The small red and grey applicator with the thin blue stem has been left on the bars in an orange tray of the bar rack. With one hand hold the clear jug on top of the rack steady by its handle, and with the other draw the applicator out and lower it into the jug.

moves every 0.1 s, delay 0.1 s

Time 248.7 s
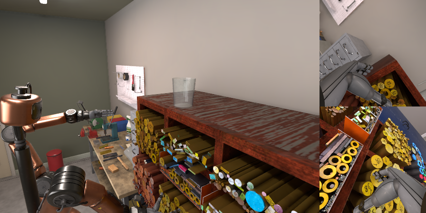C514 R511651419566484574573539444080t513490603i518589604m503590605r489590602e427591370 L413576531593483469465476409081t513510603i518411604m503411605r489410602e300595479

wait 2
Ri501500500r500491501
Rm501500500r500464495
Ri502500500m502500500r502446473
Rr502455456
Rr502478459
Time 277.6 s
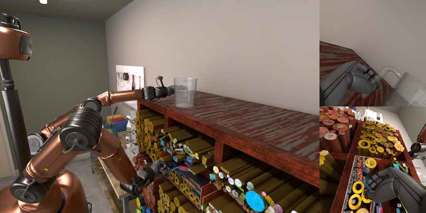C514 R509623432580552529496455589012t513527604i520552605m505551606r492534555e445543369 L535533505596496472473503404004t513471605i518454605m503455605r489455603e411555479

Rt500504500i500496500m500495500
Rt500504500i500496500m500495500
Rt500501500i500495500m500498499
Rt500499500i500495500m500500499
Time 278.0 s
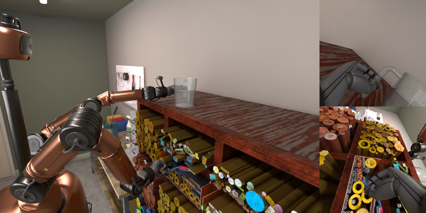C514 R509623432580552530496455589004t513530605i520548605m505547606r492534555e445543369 L535533505596496472473503404004t513471605i518453606m503455606r489455603e411555479

Rt500502499i500497500m500498499
Rt500508498i499499499m500496499
Rt501513496i499498498m500494498r500500498
Rt501514495i499496497m500494497
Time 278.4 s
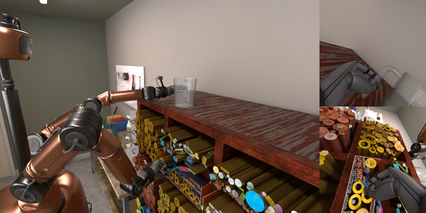C514 R509623432580552530496455589003t513529605i520545606m505546605r492534555e445543369 L535533505596496472473503404004t513471605i518453606m503455606r489455603e411555479

Rt501513496i499495498r500500497
Rt501512496m499493497
Rr500500498
Rr500500498
hold
R499499499500500501500r500500498
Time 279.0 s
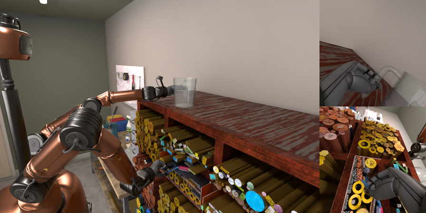C514 R509623432580552530496455589002t513531604i520546605m505546606r492534552e445543369 L535533505596496472473503404004t513471605i518453606m503455606r489455603e411555479

R498496499501500502500
R497493499502500503500r500500498 Li499505498m501507496r500500501
R496490499502500505500
R495487499502500506500
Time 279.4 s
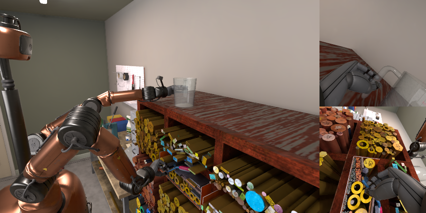C514 R508621432579554530497454589002t513531604i520546605m505546606r492534550e443542369 L535533505596496472473503404004t513471605i518453606m503455605r489454603e411555479

R494485499503500507500m500493496r500501499 Lr501504498
R494485499504500507500
R495487499503500507500
R496489499502500505500
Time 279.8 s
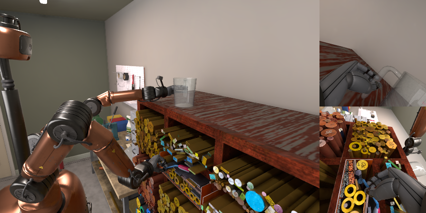C514 R506616432573560533502450587001t513531605i520546605m505545605r492534548e437537368 L535533505596496472472503404004t512471605i518454605m503455605r490455603e411555479

R497491499502500504500r500501499 Lr500502499
R498495499
R499498500501500501500
R499499500
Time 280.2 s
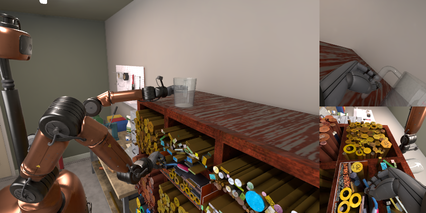C514 R504612431570563534506448585001t513531605i520546605m505545605r492535547e434535367 L535533505596496472472503404004t512471605i518454605m503455605r490455603e411555479

hold
hold
R500496500500500501500
R500493500501500502500
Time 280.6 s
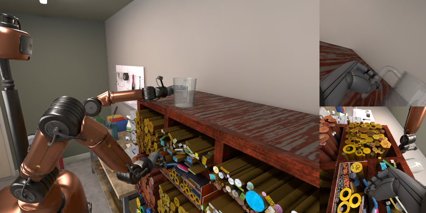C514 R504612431569563534506447585001t513531605i520546605m505545605r492536547e434535367 L535533505596496472472503404004t512471605i518454605m503455605r490455603e411555479

R499491500501500502500
R499492500501500502500
R500494500
R500495500500500501500
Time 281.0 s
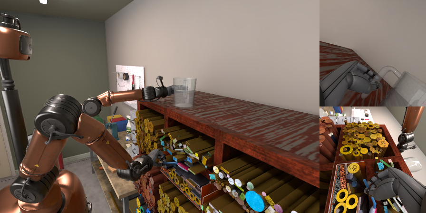C514 R504609431567565535507447584001t513531605i520546605m505544605r492536547e431533367 L535533505596496472472503404004t512471605i518454605m503455605r490455603e411555479

R500496500500500501500m500496498
hold
hold
R499499500 Lr500501500
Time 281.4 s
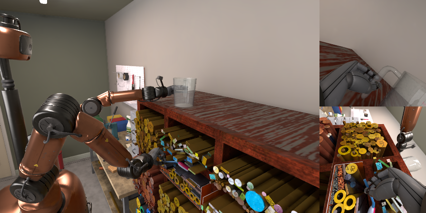C514 R504608431567566535508447584001t513531605i520546605m506544604r492536547e430533367 L535533505596496472472503404004t512471605i518454605m503455605r490455603e411555479

hold
hold
R500500500503500500500t500514495i498493497m499495497
R500500499506501499500t501519492i498491496m499492496
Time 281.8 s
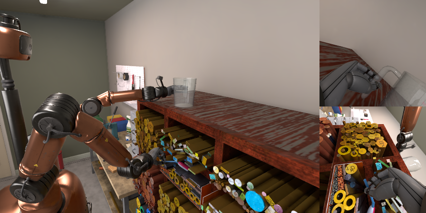C514 R504608431567566535508447584001t513531605i520546605m506544604r492536547e430533367 L535533505596496472472503404004t512471605i518454605m503455605r489455603e411555479

R500500499508501497500r500501500
R500500499509501496500t502520492i498491496
R499501499513502495500t502519492m498491495
R499500499515503495500
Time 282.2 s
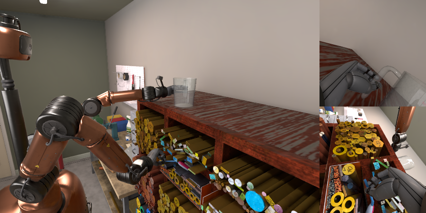C514 R504608431569559541507437578000t513532604i520545605m507544605r492536547e433535366 L535533505596496472472503404004t512471605i518454605m503455605r489455603e411555479

R500500498516503494500t502513496i498494498m498493497
R500500499517502494500
R499500499517502494500t502513495m500494497
R499499499516503494500i499492497
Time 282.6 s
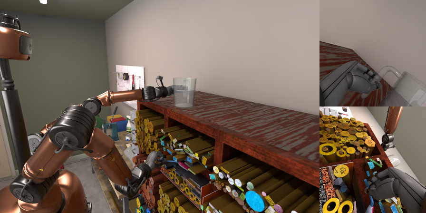C514 R504607431575542551503420561000t512532605i520546605m505544605r492537547e442542365 L535533505596496472472503404004t512471605i518454605m503455605r489455603e411555479

R499498499516503495500
R499497499517503495500e519524495
R499496499516502495500
R499496498515502496500
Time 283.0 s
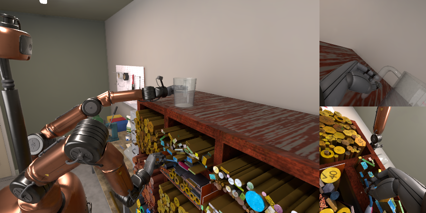C514 R504606431580522556498408539000t513533604i521546605m506544605r492537547e450552364 L535533505596496472472503404004t512471605i518454605m503455605r489455603e411555479

R499496499512502497500
R499496500509502498500
R499496501507501498500
R499497501505501499500
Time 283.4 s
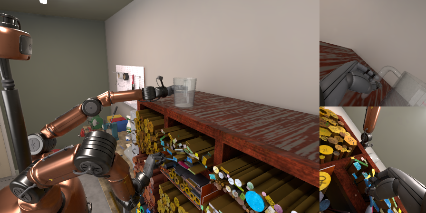C514 R504604431582508556495403522000t513533604i521546605m506544605r492537547e455559363 L535533505596496472472503404004t512471605i518454605m503455605r489455603e411555479

R499498500503500499500
R500499500503500499500
R500499500
hold
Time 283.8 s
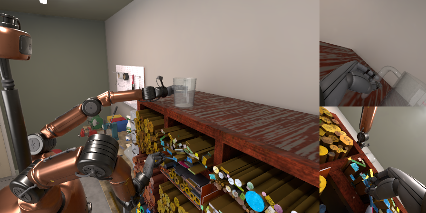C514 R504603431583503556493401516000t513533604i521546605m506544605r492537547e457561364 L535533505596496472472503404004t512471605i518454605m503455605r489455603e411555479

hold
hold
R496498495501500501500t503512496
R492497489502500502500
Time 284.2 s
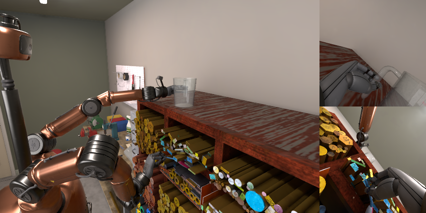C514 R504603431583503556493401515000t513533604i521546605m506544605r492537547e457561364 L535533505596496472472503404004t512471605i518454605m503455605r489455603e411555479

R489495483504499503500e492496486
R487494479505499504500e490495483
R486491471508499506500 Lt501484494m501506497
R486488466511498508500
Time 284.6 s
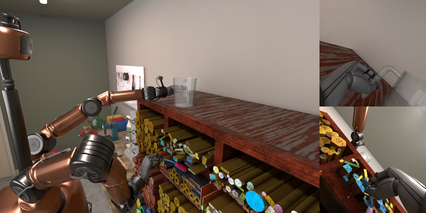C514 R500601425582504557497401510000t514532604i521546605m506544605r492537547e454559359 L535533505596496472472503404004t512471605i518454605m503455605r489455603e411555479

R491487467512497511500
R497486472511496513500
R503485476510496515500
R506484480508496516500
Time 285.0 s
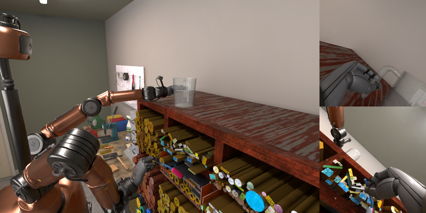C514 R496596411579507561513401494000t514532604i521546605m506544605r492537547e444551352 L535533505596496472472503404004t513470605i518453605m503455605r489455603e411555479

R506484484507495516500
R506485488506495516500
R506485490505496517500
R505483492505497518500
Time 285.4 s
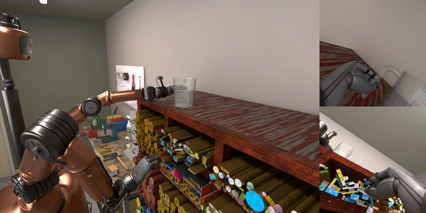C514 R498590404572518567537409485000t514532604i521546605m506544605r492537547e431539354 L535533505596496472472503404004t513470605i518453605m503455605r489455603e411555479

R502480496504497518500
R498476499504497518500
R495469503504498518500
R492463508504499517500
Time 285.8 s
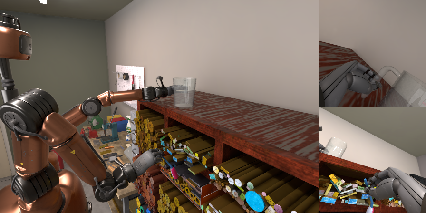C514 R499582401562532572561423481000t514532605i521546605m506544605r492537547e414527362 L535533505596496472472503404004t513470605i518453605m503455605r489455603e411555479

R490458514504500515500
R490454518503501513500
R491452521503501510500e449497526
R492452522503502508500t502515494i497491496m499493496e457501519
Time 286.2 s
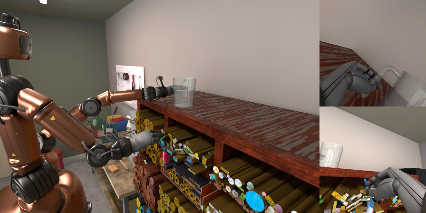C514 R496564407554541574577440477000t514532605i521546605m506544605r492537547e390519375 L535533505596496472473503404004t513470605i518453605m503455605r489455603e411555479

R494453524502502507500t502517494i497490496m499492496e468503508
R497453525501501506500t502518493e479503498
R500454525501500504500t503518492i498489495m499491495e491503490
R503456526500500503500e503502482
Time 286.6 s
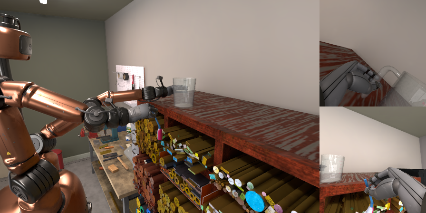C514 R493543417551544574582449474000t513533604i520546605m506544605r492537547e376520380 L535533505596496472472503404004t513470605i518453605m503455605r489455603e411555479

R505461524500500503500e512501478
R505466522e519502476
R506468521501500501500
R506464525t503515494i497492496m498492495
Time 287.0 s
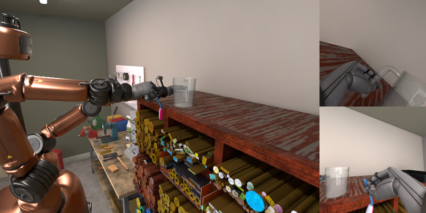C514 R495526428550545574584452473000t513532604i521545605m506544605r492537547e380521371 L535533505596496472472503404004t513470605i518453605m503455605r489455603e411555479

R506459529501499500500t503512496i497493497m498493496
R505457531502499499500
R505457531503500498500t503514495i497492497
R507456530503500498500t503516494i497491496
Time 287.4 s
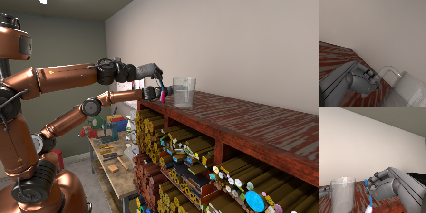C514 R498510439549544576584453473000t513532604i520546605m504543605r492537547e394521366 L535533505596496472473503404004t513470605i518453605m503455605r489455603e411555479

R509456530503500498500t503518493i497490496m500493496
R512457531502500498500i498489495m500492495
R515459531503500498500
R520466535503499498500t502517493
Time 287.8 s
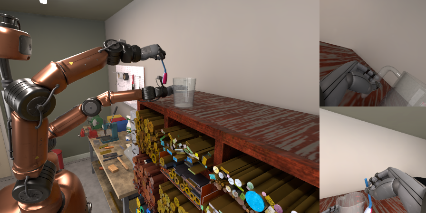C514 R502491453550540577583452471000t514533604i519546605m504543605r492537547e413523374 L535533505596496472473503404004t513470605i518453605m503455605r489455603e411555479

R525476538503499498500
R530494538502500498500
R532510533
R530526525499500500500
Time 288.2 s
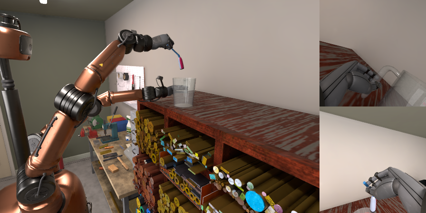C514 R513483468550537578583453470000t512535604i520546605m504539602r492537547e432531396 L535533505596496472473503404004t513470605i518453605m503455605r489455603e411555479

R525536516496500501500t504511496i497490496m501498500
R517535508495500502500t503505499i498493497m501501501r500500499
R511530504495501503500
R506523504496500503500t502504499i498493498
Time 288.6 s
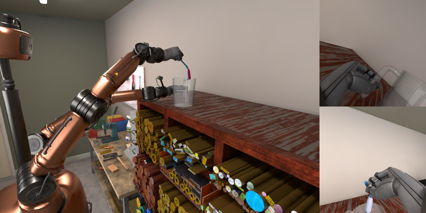C514 R524496476549542576584452473000t513534604i520546605m505539603r492537547e438536402 L535533505596496472473503404004t513470605i518453605m503454605r489455603e411555479

R504517505496500502500t502506498
R503512504496500501500
R502510503497500501500t502507497
R502507501
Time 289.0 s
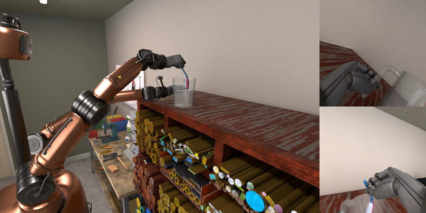C514 R527505478548548574585454475000t513533605i519546606m505540603r492537546e439537401 L535533505596496472473503404004t513470605i518453605m503454605r489455603e411555479

R501504500499500501500
R500502500
hold
hold
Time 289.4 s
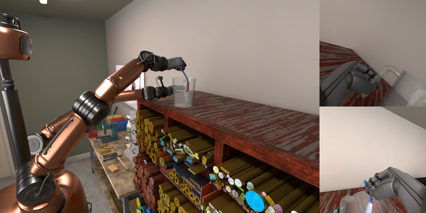C514 R528507478547550573586454476000t513533604i519546606m505540603r492537546e440537402 L535533505596496472472503404004t513470605i518453605m503454605r489455603e411555479

R500500500
R501504500498500502500
R503510501497500504500
R504515504495500506500 Lt500485495i500506498
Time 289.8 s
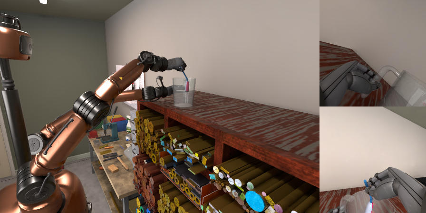C514 R528508478546551572586455476000t513533604i519546606m505540603r492537546e440537402 L535533505596496472473503404004t513470605i518453605m503454605r489455603e411555479

R506519505494500507500
R507520505493500508500t501507498
R507519504494500507500
R504516504495499506500
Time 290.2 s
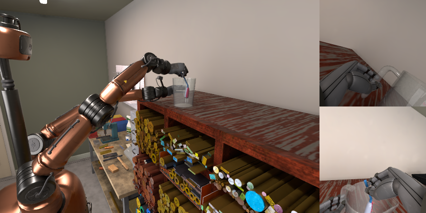C514 R530516480540562568591463480000t513533604i519546606m505540603r492537546e442541409 L535533505596496472473503404004t513470605i518453606m503455605r489455603e411555479

R503512502496500504500t501508498i499492497m500499500
R502508501498500503500t501507498i499493497
R501506500499500502500
R500505500499500501500
